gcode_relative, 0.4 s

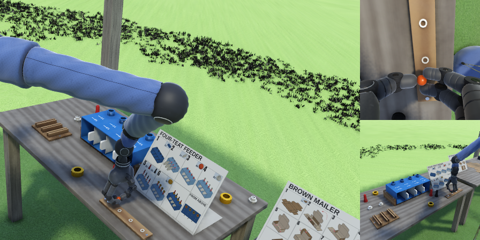R 437 -562 48, 1 1 -100, -83 56 0, 6, tips 0 -16 158, 15 14 160, -15 10 159. Base. Camera -799 -1080 1093, 88 22 -43, 30 -94 14

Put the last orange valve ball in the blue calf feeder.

G91 G1 X60.2 Y51.8 Z38.0 A0.0 B0.0 C0.0 S0.0
